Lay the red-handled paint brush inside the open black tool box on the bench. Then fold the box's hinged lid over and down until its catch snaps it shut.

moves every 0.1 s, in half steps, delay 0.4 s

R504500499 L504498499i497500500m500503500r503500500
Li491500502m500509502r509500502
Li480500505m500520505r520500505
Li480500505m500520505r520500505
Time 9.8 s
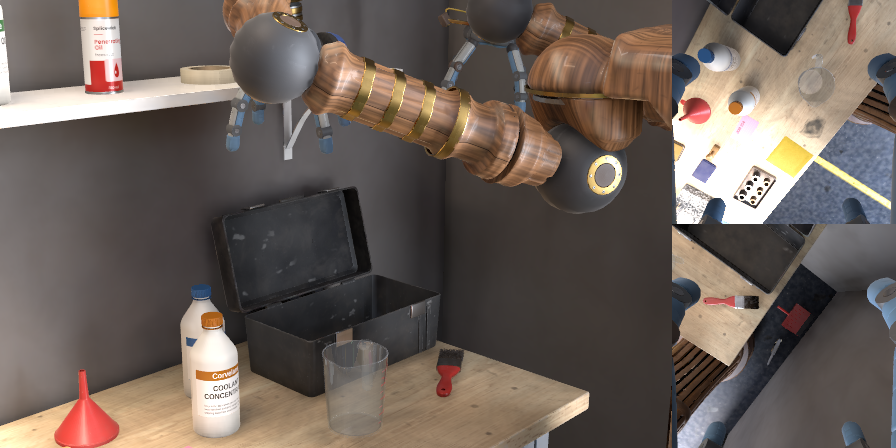C515 R579563753485599503581511557195t500390679i609500679m500609679r391500679e570515651 L481564649503599513583491555195t500610679i610500679m500390679r390500679e484524540

Li480500504m500520504r520500504
Li480500502m500520502r520500502
Li480500502m500520502r520500502
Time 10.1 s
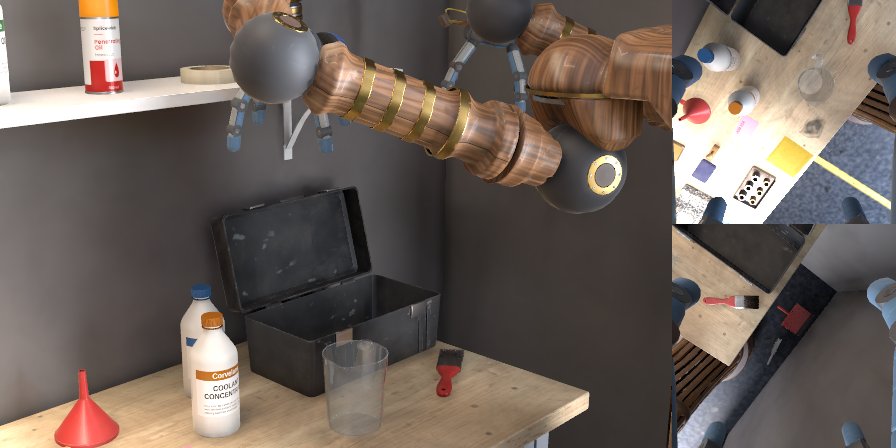C515 R579564753485599503581511557195t500390679i609500679m500609679r391500679e570515651 L481564649503599513583491555195t500610679i606500679m500394679r394500679e484524540

Li480500501m500520501r520500501
Li482500499m500520499r518500499
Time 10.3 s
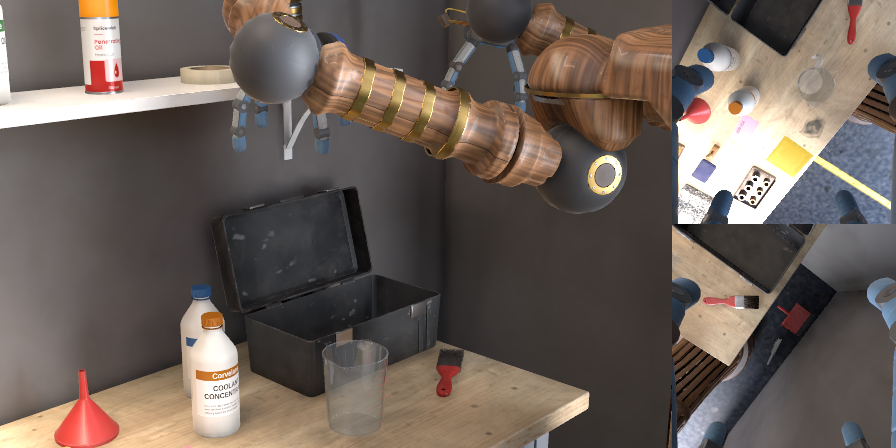C515 R579564753485599503581511557195t500390679i609500679m500609679r391500679e570515651 L481564649503599513583491555181t500610679i591500683m500409683r409500683e484524540

Lt500501500i487500499m500520499r513500499
Lt500502499i491500498m500519497r509500498
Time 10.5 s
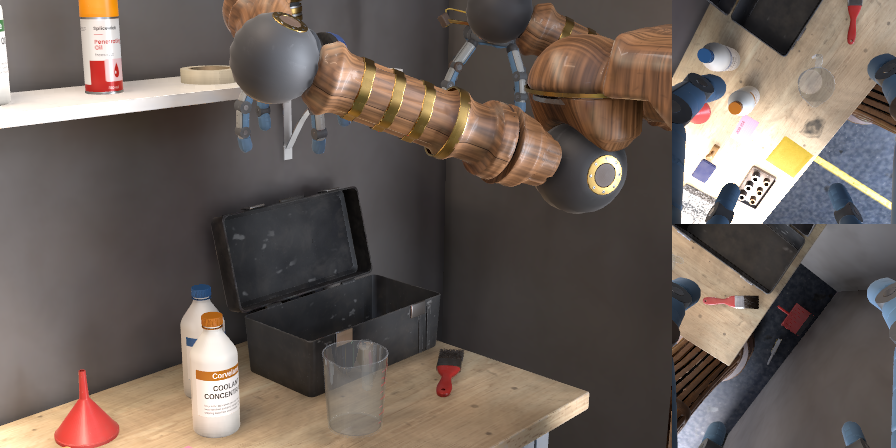C515 R579564753485599503581511557195t500390679i609500679m500609679r391500679e570515651 L481564649503599513583491555173t500610679i583500684m500417684r417500684e484524540

Lt500504499i493500497m500519496r507500497
Lt500504499i494500497m500519495r506500497
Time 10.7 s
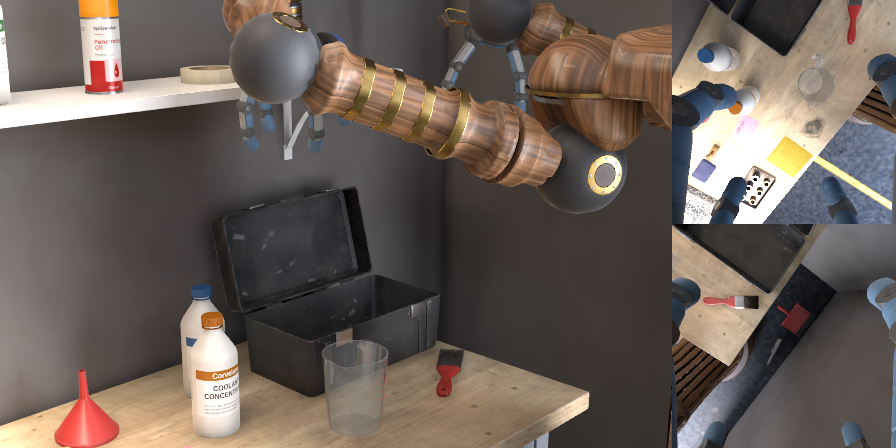C515 R579564753485599503581511557195t500390679i609500679m500609679r391500679e570515651 L481564649503599513583491555161t500610679i571500685m500429685r429500685e484524540

Li494500497m500518494r506500497
Li494500497m500518493r506500497
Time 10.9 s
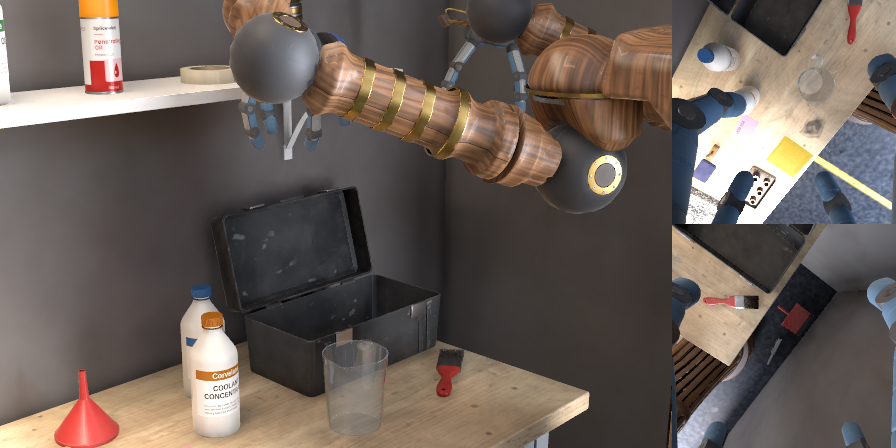C515 R579564753485599503581511557195t500390679i609500679m500609679r391500679e570515651 L481564649503599513583491555149t500610679i561500684m500441685r439500684e484524540

Lm500517492
L507496500m500517491
